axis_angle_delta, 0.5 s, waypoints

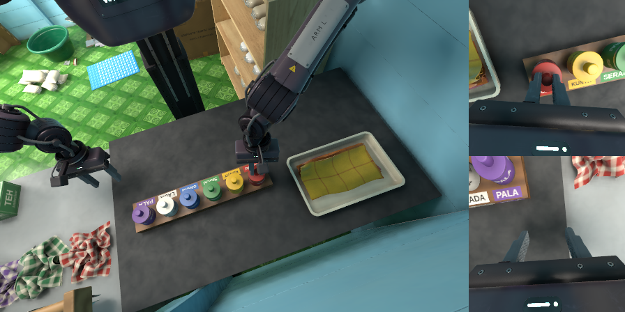R 292 -312 112, 20 -3 -98, -14 -99 0, 60. L 456 121 100, 19 -8 -98, -39 -92 0, 17. Base. Camera 654 14 693, -41 10 -91, 40 91 -8

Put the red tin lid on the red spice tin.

right position: 0.0 0.0 0.0; rotation: -0.99 -0.15 -0.02 0.1
left position: 0.0 0.0 -0.6; rotation: -0.81 -0.59 0.02 0.2; gripper: 1.0
base: 0.0 0.0 0.0
